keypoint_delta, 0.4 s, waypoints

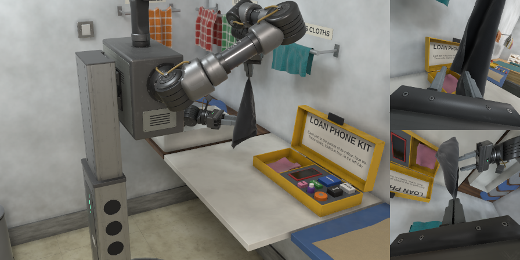R 217 448 1617, 19 87 47, -93 1 36, 2. L 184 671 1668, 95 -2 -32, -32 0 -95, 40. Base. Camera 1648, 0 39 92, 100 -1 0

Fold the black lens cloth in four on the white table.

R500500500495500502504500499 L515498489 B500500500
